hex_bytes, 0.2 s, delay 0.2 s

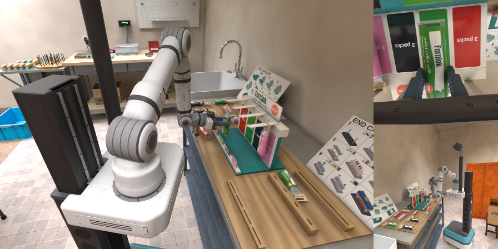R 203 520 911, 97 17 18, -18 0 98, 36. Base. Camera 1491, 0 51 86, 100 1 0

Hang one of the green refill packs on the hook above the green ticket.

7F4805877800800800B2B800800800
